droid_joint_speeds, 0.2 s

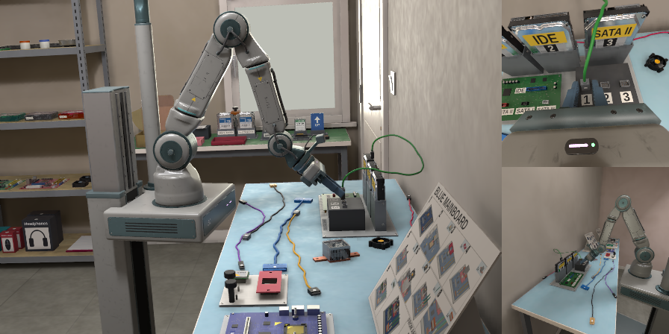R joints -9 24 1 142 0 -35 -1, 528 84 93, 74 13 -66, 18 -98 0, 25. Torso joints 540. Base. Camera 754 -1696 571, -26 94 -22, 97 25 -5

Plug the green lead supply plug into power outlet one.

[-0.01, -0.10, -0.01, 0.00, 0.05, 0.16, 0.00, 0.73, 0.000, 0.000, 0.000, 0.00]
